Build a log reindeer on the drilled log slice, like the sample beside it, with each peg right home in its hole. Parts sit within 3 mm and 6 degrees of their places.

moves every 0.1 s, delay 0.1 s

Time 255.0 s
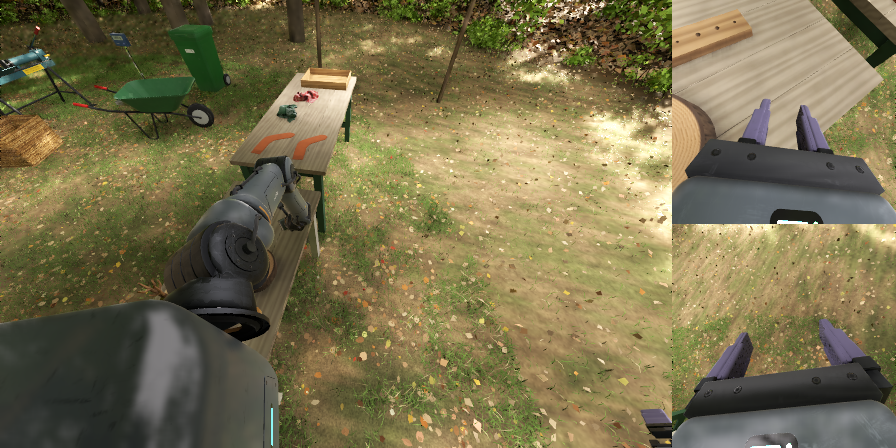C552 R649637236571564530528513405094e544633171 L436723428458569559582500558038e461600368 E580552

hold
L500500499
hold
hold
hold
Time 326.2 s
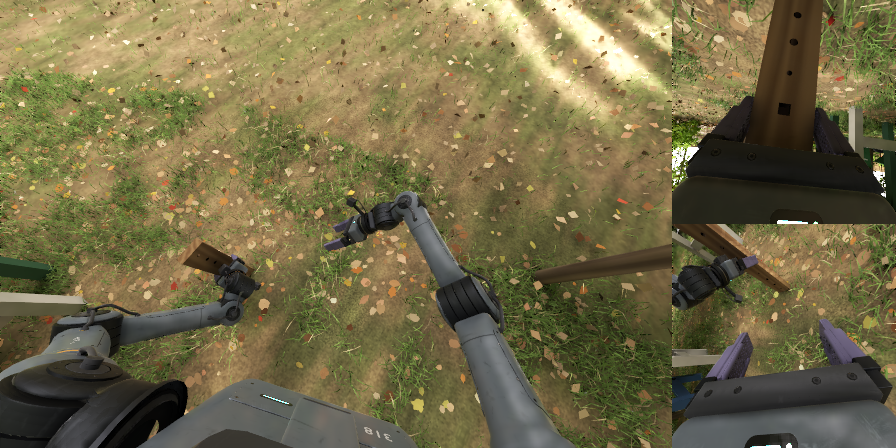C569 R497694312423562488527550582094e569625255 L394724291440568541444500417082e377629238 E515569

L505500497e503503504
L504499497e503502504
L504499497e502502504
L503500497e502502503
L503499498e502502503
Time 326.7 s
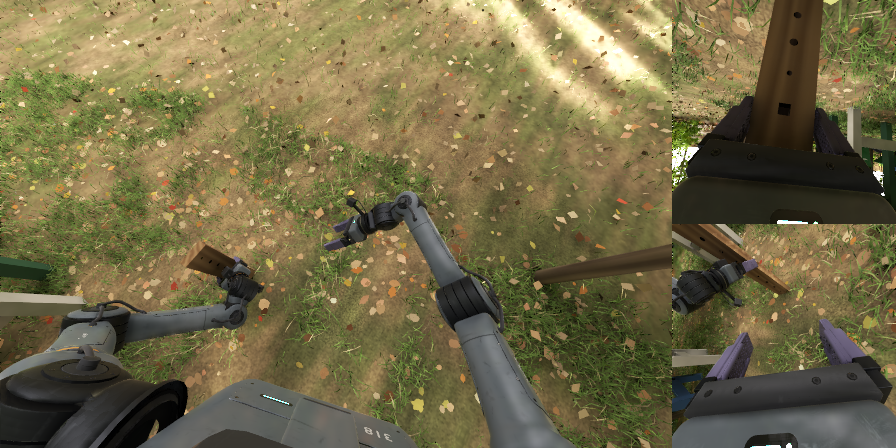C569 R497694312423562488527550582094e569625255 L397724289440568541444500417082e379631240 E515569

L503499498e502501503
L503499498e502501503
L502500498e502502503
L502499499
L502499499
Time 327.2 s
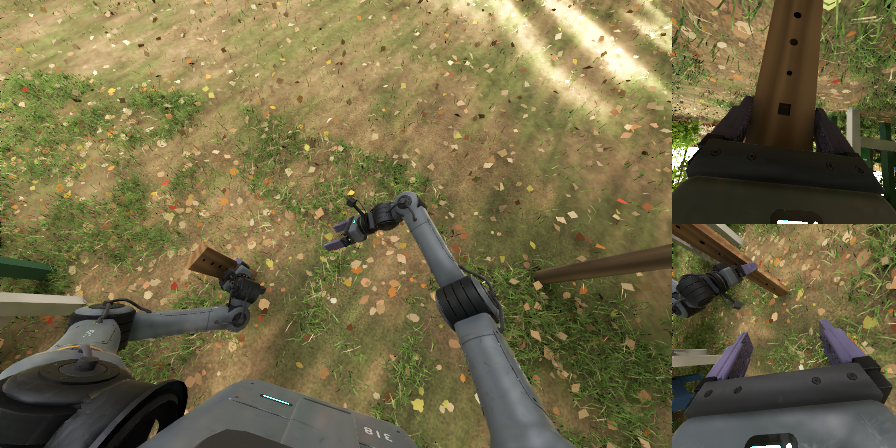C569 R497694312423562488527550582094e569625255 L398724287440568541444500417082e380631241 E515569

hold
hold
L499499500
hold
hold
L499496501
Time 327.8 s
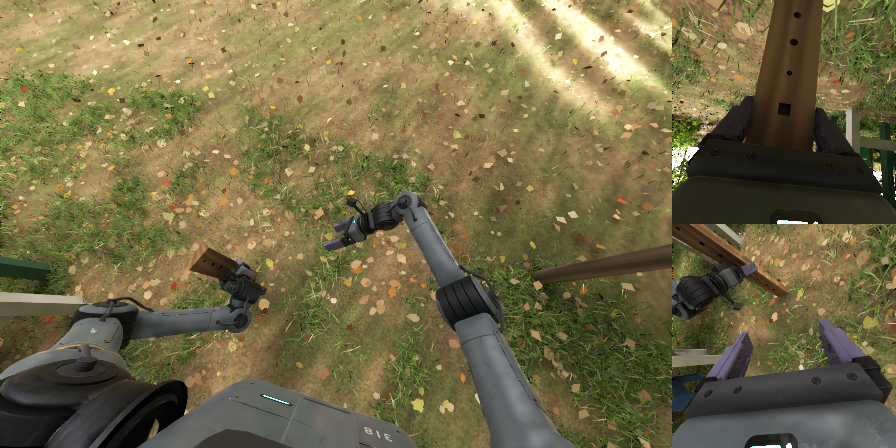C569 R497694312423562488527550582094e569625255 L399724287440568541444500417082e381632241 E515569

L499492501e496494510
L497486502e494489519
L494481504e492485523
L486482506e486481512
L478486507e479479497
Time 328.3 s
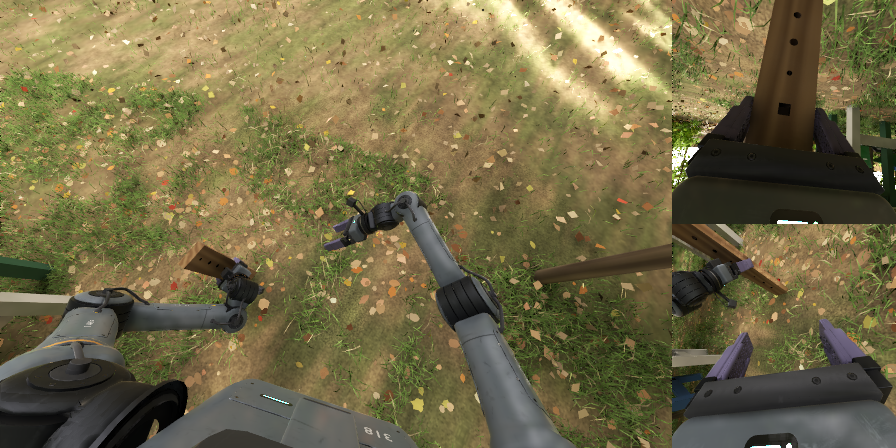C569 R497694312423562488527550582094e569625255 L397717288440569541444500417082e376625248 E515569

L470491509501500501500e474479481
L463495511e475481471
L459497513501500502500e479483469
L459497515e484484475
L460497516e487484481
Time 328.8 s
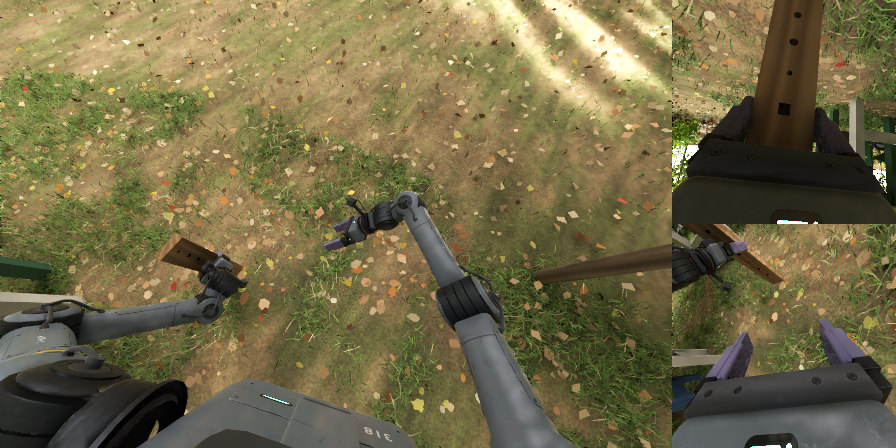C569 R497694311423562488527550582094e569625255 L379714293438567541444500417082e365615235 E515569

L462497515501500501500e490487487
L469499512e494492493
L476502508501500501500
L486503504
L494503502
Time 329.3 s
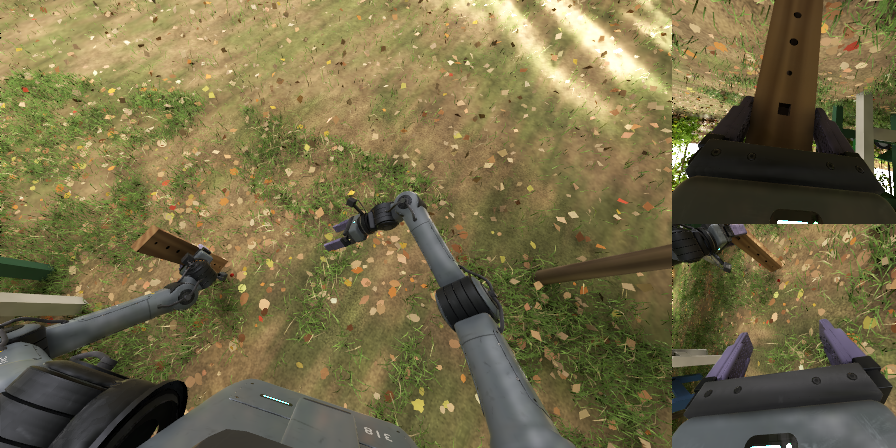C569 R497694312423562488527550582094e569625255 L362715299438566542444500417082e362611230 E515569

hold
hold
hold
hold
L501500499
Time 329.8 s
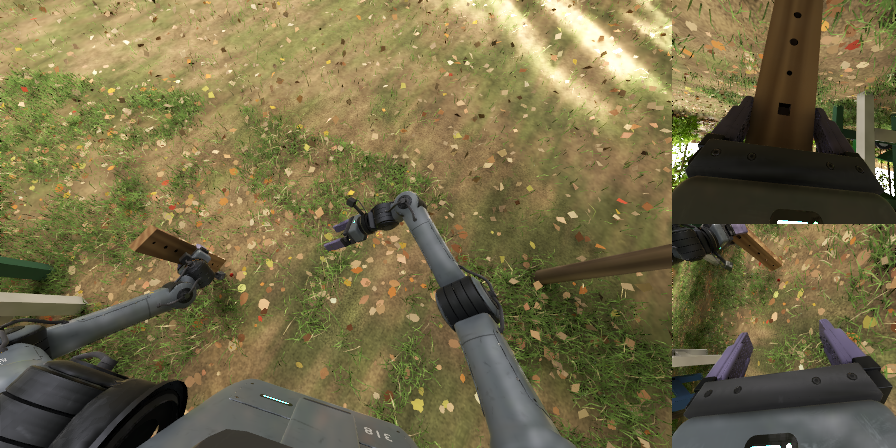C569 R497694312423562488527550582094e569625255 L361716299438566542444500417082e362612229 E515569

L503502497
L506505495
L508508493500500500500
L508509494
L506509496
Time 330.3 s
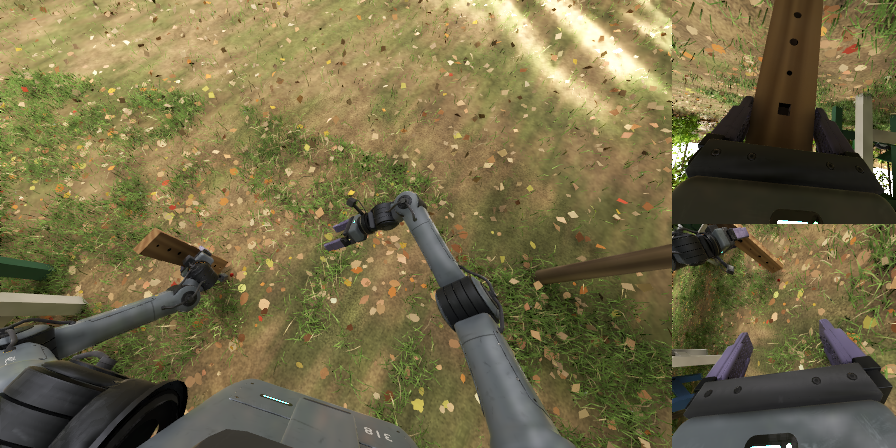C569 R497694312423562488527550582094e569625255 L364719297438566542444500417082e364615230 E515569

L503509497500500500500
L502508498
L502505499
L503503498500500500500
L503501498
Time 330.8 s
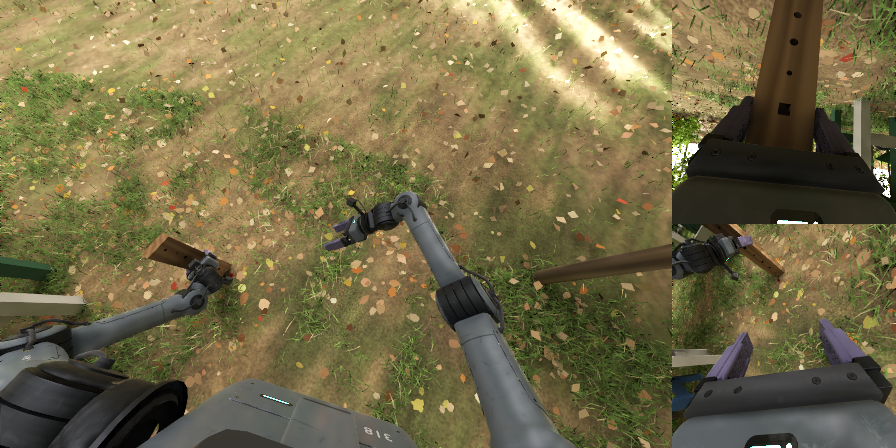C569 R497694312423562488527550582094e569625255 L366724296438566542444500417082e366619229 E515569

L503500497
L504499497
L504499497
L504498498500500500500
L504498498
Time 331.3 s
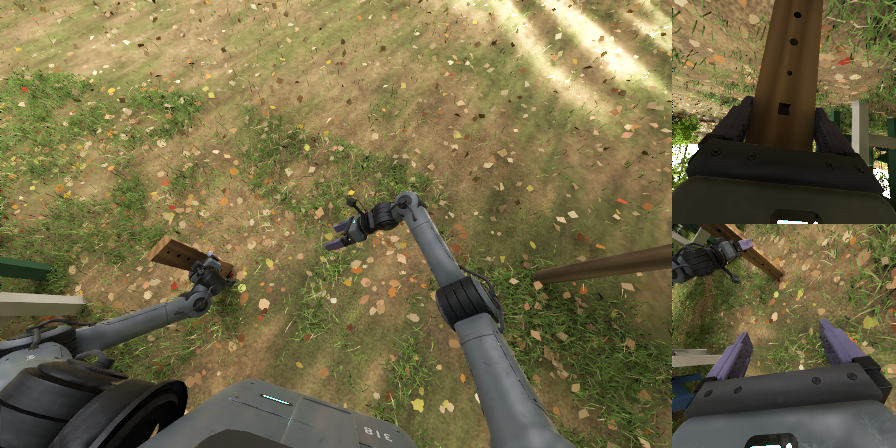C569 R497694312423562488527550582094e569625255 L369724294438567542444500417082e367619229 E515569

L503499498
L503499498
L503499498500500500500
L503499498
L503499498
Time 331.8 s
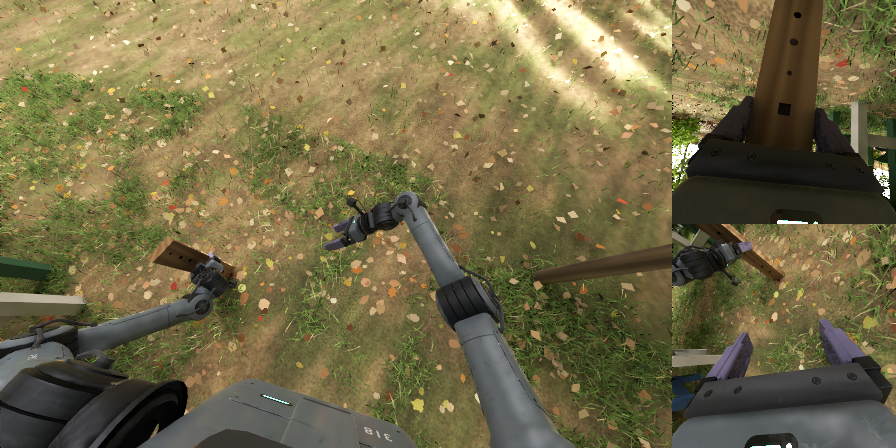C569 R497694312423562488527550582094e569625255 L371724293439567542444500417082e367620229 E515569

L503499498
L503499498500500500500
L503499497
L503499497
L504499498500500500500
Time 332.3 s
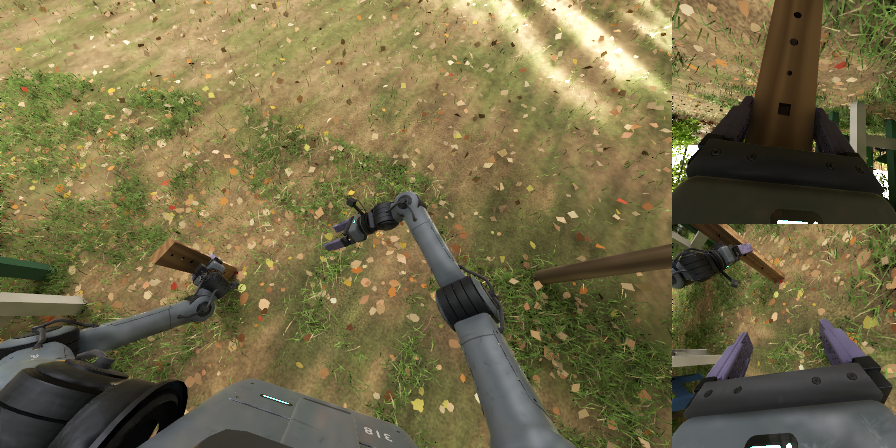C569 R497694312423562488527550582094e569625255 L373724291439567541444500417082e367620229 E515569

L504499498
L503499498
L503499498500500500500
L503499498
L503499498
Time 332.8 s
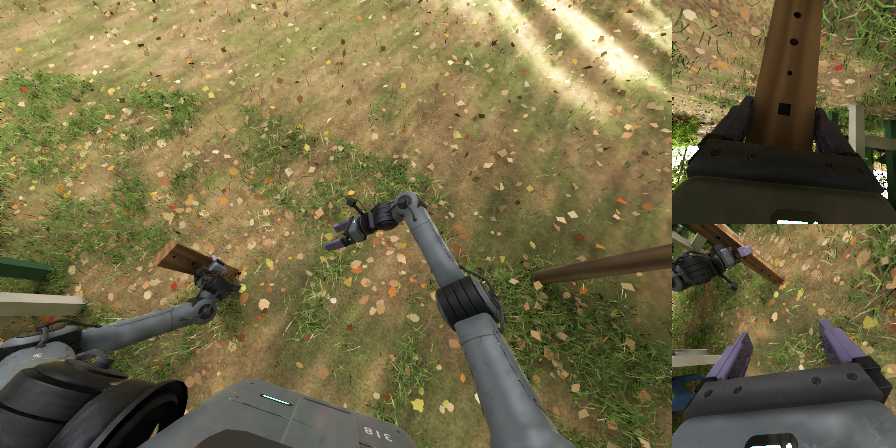C569 R497694312423562488527550582094e569625255 L375724290439568541444500417082e368621229 E515569

L503499498
L503499499
L502499499
L502499499500500500500
L502498499e499498503
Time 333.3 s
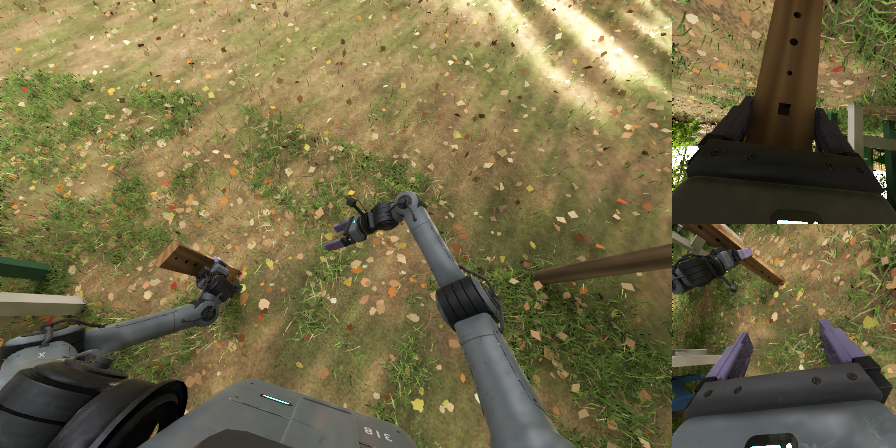C569 R497694312423562488527550582094e569625255 L376724289439568541444500417082e368621230 E515569

L501498499e499498504
L501499499
hold
hold
hold
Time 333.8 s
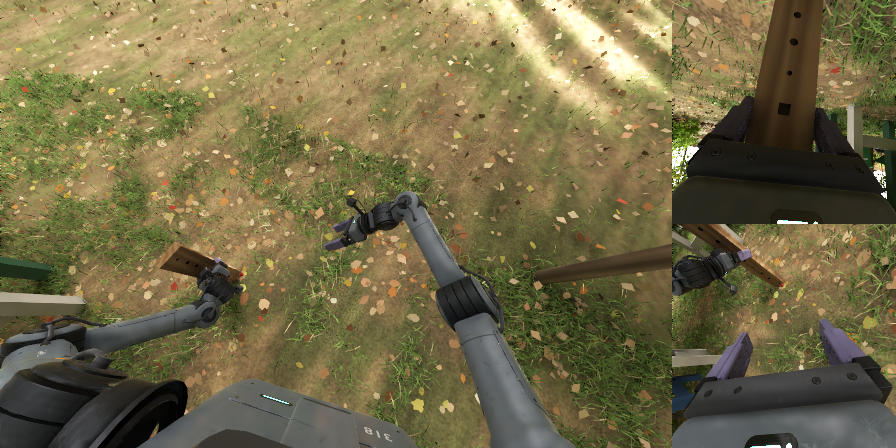C569 R497694312423562488527550582094e569625255 L377724288439568541444500417082e368621230 E515569

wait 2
L500498502
L500498505
L500499507
L501499509
L504499509
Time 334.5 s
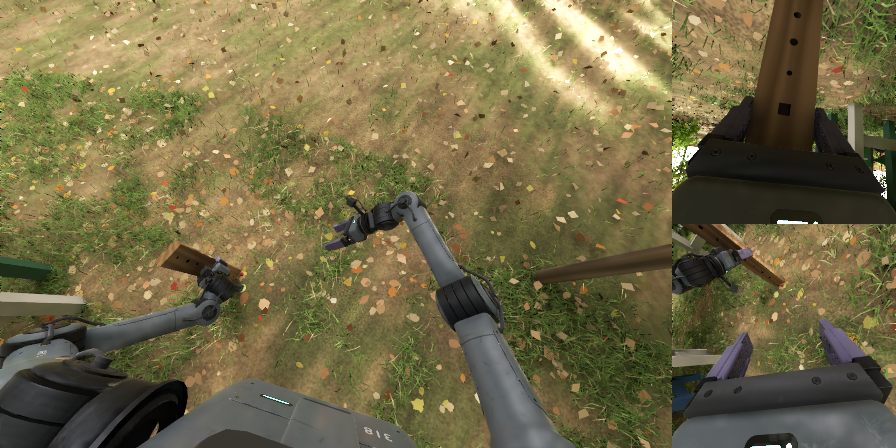C569 R497694312423562488527550582094e569625255 L378724290439568541444500417082e369622231 E515569

L505498509
L505499507
L504499503
L504499500
L503499498
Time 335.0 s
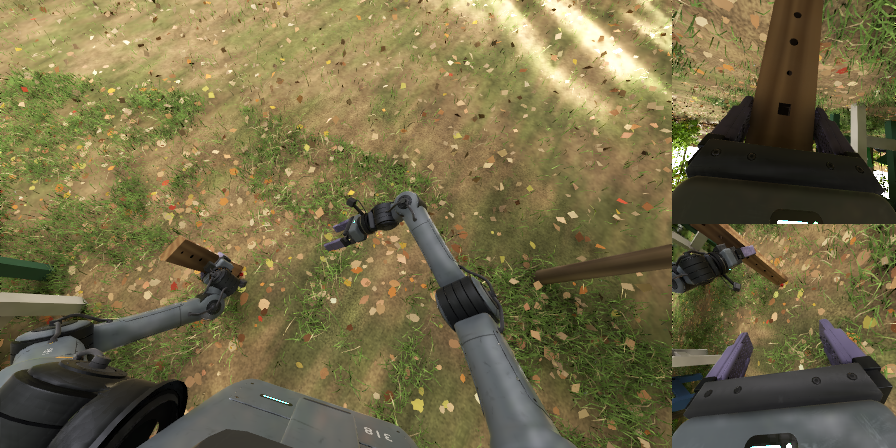C569 R497694312423562488527550582094e569625255 L380724293439568541444500417082e370623232 E515569

L503499498
L503499498
L503499498
L504499498
L504499498
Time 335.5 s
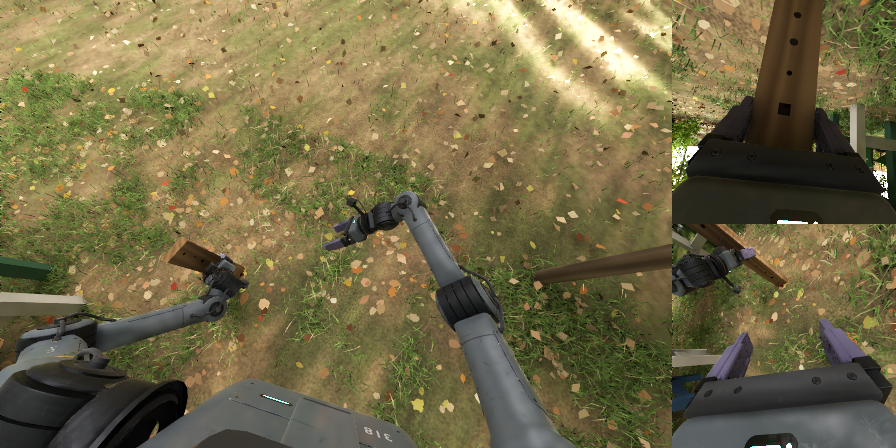C569 R497694312423562488527550582094e569625255 L382724292439568541444500417082e371624233 E515569

L503499498
L503499498
L503499498
L503499498
L503499497
